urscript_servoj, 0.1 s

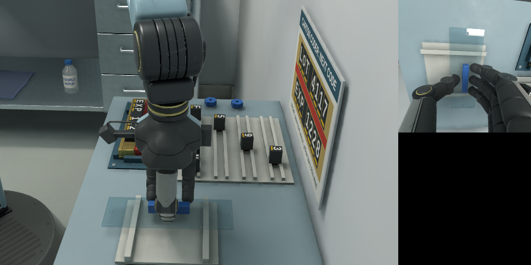R joints -31 76 -59 75 -113 -68 16, 855 25 47, -5 5 -100, -62 78 7, 19, tips 0 -23 175, 30 20 178, 0 20 178, -30 20 178. Torso joints 628. Base. Camera 1296 -446 572, -54 66 -52, 77 64 2
servoj([-0.5443, 1.3293, -1.0238, 1.3168, -1.9640, -1.1952, 0.2769])
rq_move(223)
set_thumb([0.000, -0.023, 0.175])
set_index([0.030, 0.020, 0.178])
set_middle([0.000, 0.020, 0.178])
set_ring([-0.030, 0.020, 0.178])
set_torso([0.628])
set_base([0.000, 0.000, 0.0000])

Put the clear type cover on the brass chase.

servoj([-0.5433, 1.3304, -1.0228, 1.3153, -1.9640, -1.1966, 0.2774])
rq_move(237)
set_thumb([0.000, -0.019, 0.176])
set_index([0.030, 0.015, 0.178])
set_middle([0.000, 0.014, 0.178])
set_ring([-0.030, 0.015, 0.178])
set_base([0.000, 0.000, 0.0002])
